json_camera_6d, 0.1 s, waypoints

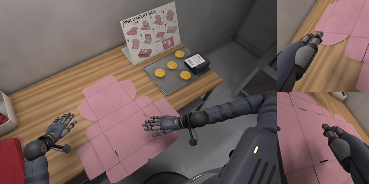R 127 211 906, -18 53 83, -97 -21 -7, 30, tips 56 103 75, 26 143 98, 4 153 102, -17 144 99, -39 120 89. L -346 213 844, 1 48 88, -8 88 -47, 29, tips 55 -104 74, 27 -143 97, 4 -153 102, -17 -142 101, -39 -120 89. Base. Camera 1728, 0 -54 -84
{"right": {"position": [0.127, 0.211, 0.906], "rotation": [-0.135, 0.823, -0.552, -0.975, -0.210, -0.075], "gripper": 0.030, "thumb": [0.056, 0.103, 0.075], "index": [0.026, 0.143, 0.098], "middle": [0.004, 0.153, 0.102], "ring": [-0.017, 0.144, 0.099], "little": [-0.039, 0.120, 0.089]}, "left": {"position": [-0.346, 0.213, 0.844], "rotation": [0.997, 0.065, -0.043, -0.077, 0.878, -0.473], "gripper": 0.029, "thumb": [0.055, -0.104, 0.074], "index": [0.027, -0.143, 0.097], "middle": [0.004, -0.153, 0.102], "ring": [-0.017, -0.142, 0.101], "little": [-0.039, -0.120, 0.089]}, "base": [0.000, 0.000, 0.000]}

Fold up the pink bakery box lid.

{"right": {"position": [0.118, 0.281, 0.902], "rotation": [-0.147, 0.817, -0.557, -0.974, -0.217, -0.061], "gripper": 0.029, "thumb": [0.056, 0.103, 0.075], "index": [0.026, 0.142, 0.098], "middle": [0.004, 0.154, 0.102], "ring": [-0.018, 0.145, 0.097], "little": [-0.039, 0.120, 0.088]}, "left": {"position": [-0.356, 0.216, 0.888], "rotation": [0.997, 0.069, -0.037, -0.078, 0.909, -0.410], "gripper": 0.030, "thumb": [0.055, -0.104, 0.074], "index": [0.027, -0.143, 0.097], "middle": [0.004, -0.153, 0.102], "ring": [-0.018, -0.146, 0.096], "little": [-0.040, -0.123, 0.085]}, "base": [0.000, 0.000, 0.000]}
